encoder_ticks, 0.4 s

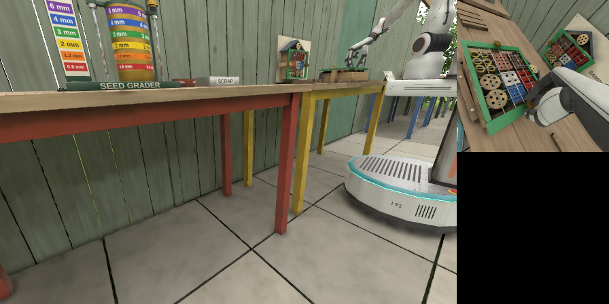R joints 47 -4 123 27 67 -115, 445 -206 920, 2 2 -100, 90 43 3, 17, tips 21 46 176, 34 83 178, 8 86 178, -14 57 85, -30 57 76. Torso joints 399. Base. Camera 29 1580 807, 66 -67 -33, -71 -70 -2
2584,2004,3452,2358,2809,739,17,21,46,176,34,83,178,8,86,178,-14,57,85,-30,57,76,399,0,0,2048

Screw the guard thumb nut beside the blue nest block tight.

2522,1871,3577,2393,2516,1166,2,23,60,172,32,76,176,8,77,174,-14,59,80,-30,59,73,399,0,0,2048
